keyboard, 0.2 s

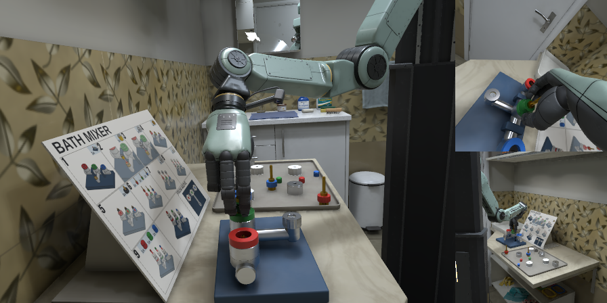R 7 219 538, -1 100 0, -14 0 -99, 36, tips 19 28 149, 30 83 150, 8 83 150, -13 48 80. Base. Camera 337, -2 23 97, 100 7 0

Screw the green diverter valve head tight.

> q15 x4 thumb 0 4 0 index 0 -2 -1 middle 0 -2 0
